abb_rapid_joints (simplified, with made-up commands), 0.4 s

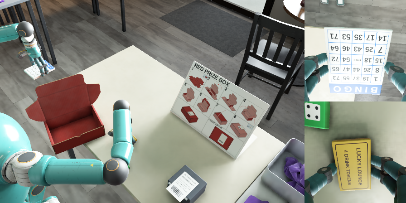R joints 110 82 -69 107 97 -90 -39, 518 -270 816, 2 0 -100, -1 100 0, 52, tips 0 -38 145, 12 31 146, -12 31 146. L joints 129 97 -66 114 116 -107 -37, 426 311 972, 0 1 -100, -3 100 1, 94, tips 0 58 146, 12 -53 147, -12 -52 147. Torso joints 306. Base. Camera 37 -922 1913, 50 49 -72, 71 -70 2
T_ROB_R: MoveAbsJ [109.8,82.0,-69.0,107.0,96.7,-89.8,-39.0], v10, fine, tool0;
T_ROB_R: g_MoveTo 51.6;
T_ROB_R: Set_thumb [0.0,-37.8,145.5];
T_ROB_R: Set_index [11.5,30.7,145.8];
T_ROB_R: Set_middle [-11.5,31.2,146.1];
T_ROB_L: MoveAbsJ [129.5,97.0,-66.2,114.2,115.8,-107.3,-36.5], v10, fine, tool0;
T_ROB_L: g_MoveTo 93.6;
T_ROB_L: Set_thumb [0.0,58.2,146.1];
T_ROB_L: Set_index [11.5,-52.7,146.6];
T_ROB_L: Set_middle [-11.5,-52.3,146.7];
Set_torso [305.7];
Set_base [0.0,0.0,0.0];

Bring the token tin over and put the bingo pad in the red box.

T_ROB_R: MoveAbsJ [110.0,82.1,-68.8,107.2,96.9,-90.2,-38.9], v10, fine, tool0;
T_ROB_R: g_MoveTo 39.0;
T_ROB_R: Set_thumb [0.0,-38.9,145.5];
T_ROB_R: Set_index [11.5,31.7,145.8];
T_ROB_R: Set_middle [-11.5,32.2,146.1];
T_ROB_L: MoveAbsJ [129.6,96.8,-66.2,114.3,115.7,-107.5,-36.3], v10, fine, tool0;
T_ROB_L: g_MoveTo 78.7;
T_ROB_L: Set_thumb [0.0,25.7,144.3];
T_ROB_L: Set_index [11.5,-27.0,145.5];
T_ROB_L: Set_middle [-11.5,-25.5,144.7];
Set_base [0.0,0.1,0.0];
